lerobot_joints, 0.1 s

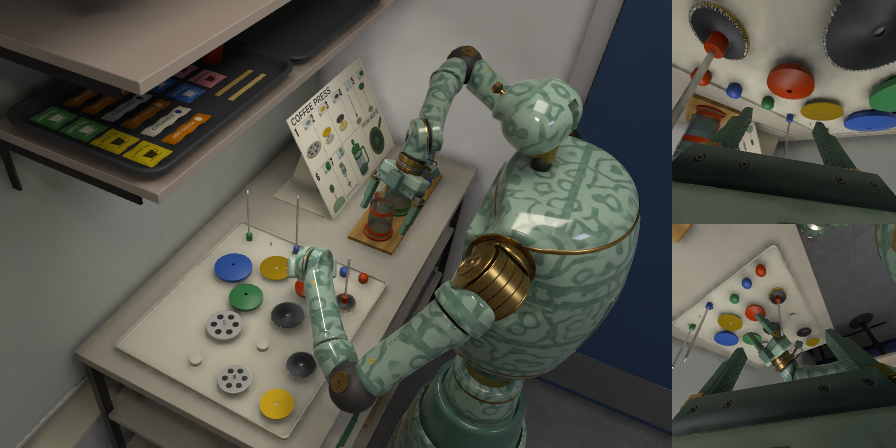R joints 108 34 -100 134 98 -65 51, 340 -9 257, 17 47 -87, -95 32 -1, 110. L joints 38 36 -50 107 74 -69 9, 479 80 84, 34 -57 -75, 86 51 1, 84. Torso joints 393. Base. Camera 5 1010 1165, 30 -68 -66, -89 -46 6
{"right_j1.pos": 107.9, "right_j2.pos": 33.9, "right_j3.pos": -99.8, "right_j4.pos": 133.8, "right_j5.pos": 97.5, "right_j6.pos": -64.8, "right_j7.pos": 51.3, "right_grip.pos": 100, "left_j1.pos": 37.6, "left_j2.pos": 36.0, "left_j3.pos": -50.0, "left_j4.pos": 106.9, "left_j5.pos": 73.6, "left_j6.pos": -69.0, "left_j7.pos": 9.0, "left_grip.pos": 77, "t1.pos": 392.5, "forward.pos": 0.0, "left.pos": 0.0, "turn_left.pos": 0.0}

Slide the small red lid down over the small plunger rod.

{"right_j1.pos": 107.9, "right_j2.pos": 33.9, "right_j3.pos": -99.8, "right_j4.pos": 133.9, "right_j5.pos": 97.5, "right_j6.pos": -64.8, "right_j7.pos": 51.3, "right_grip.pos": 100, "left_j1.pos": 36.3, "left_j2.pos": 35.3, "left_j3.pos": -50.4, "left_j4.pos": 104.6, "left_j5.pos": 71.9, "left_j6.pos": -66.7, "left_j7.pos": 6.4, "left_grip.pos": 77, "t1.pos": 392.6, "forward.pos": 0.0, "left.pos": 0.0, "turn_left.pos": 0.0}
